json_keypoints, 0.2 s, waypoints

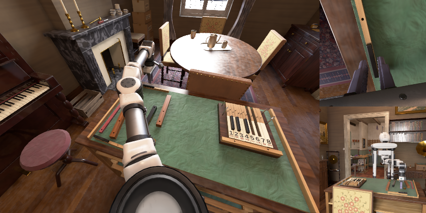R 942 51 90, -1 0 -100, -95 31 1, 19. Base. Head -1 47. Camera 250 -2 573, 68 -1 -74, -2 -100 0
{"arm": {"points": [943.0, 51.1, 209.8, 960.8, 44.6, 89.7, 923.3, 56.8, 89.9]}, "base": [0.0, 0.0, 0.000], "head": [-0.018, 0.829]}

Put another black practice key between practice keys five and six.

{"arm": {"points": [943.6, 50.5, 207.8, 961.9, 44.7, 87.7, 924.5, 57.1, 87.9]}, "head": [-0.015, 0.827]}
